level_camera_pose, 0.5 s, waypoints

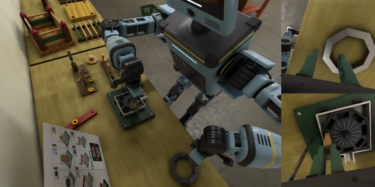R -18 627 448, 1 100 -1, -46 2 89, 11. L 255 690 189, 0 100 0, -77 0 -64, 40. Base. Camera 1566, 2 79 61, 100 -3 0
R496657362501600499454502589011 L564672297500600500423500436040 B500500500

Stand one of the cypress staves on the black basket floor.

R496657362501600499454502589024
